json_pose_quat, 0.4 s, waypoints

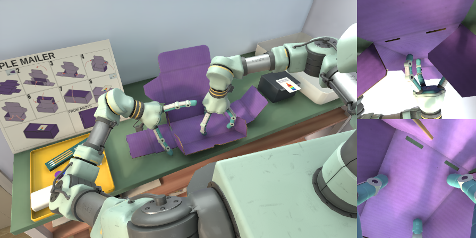R 486 -51 16, 0 0 -100, -100 -8 0, 100, tips 0 -57 146, 52 30 145, -49 31 145. L 477 84 64, -8 -85 -51, 94 11 -33, 142, tips 0 109 127, 94 -55 130, -95 -55 129. Base. Camera -54 230 665, 67 -18 -73, -26 -97 0
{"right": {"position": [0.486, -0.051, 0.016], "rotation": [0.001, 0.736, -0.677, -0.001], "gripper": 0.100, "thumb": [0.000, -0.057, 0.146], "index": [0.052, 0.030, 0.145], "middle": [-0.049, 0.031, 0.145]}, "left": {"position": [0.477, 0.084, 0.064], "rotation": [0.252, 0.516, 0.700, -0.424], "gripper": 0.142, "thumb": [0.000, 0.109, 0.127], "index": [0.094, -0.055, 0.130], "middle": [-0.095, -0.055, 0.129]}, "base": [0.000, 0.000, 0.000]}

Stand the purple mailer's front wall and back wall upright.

{"right": {"position": [0.485, -0.052, 0.001], "rotation": [0.000, 0.737, -0.676, 0.000], "gripper": 0.085, "thumb": [0.000, -0.056, 0.146], "index": [0.047, 0.027, 0.147], "middle": [-0.046, 0.027, 0.146]}, "left": {"position": [0.473, 0.063, 0.063], "rotation": [0.314, 0.454, 0.736, -0.392], "index": [0.095, -0.055, 0.129]}}
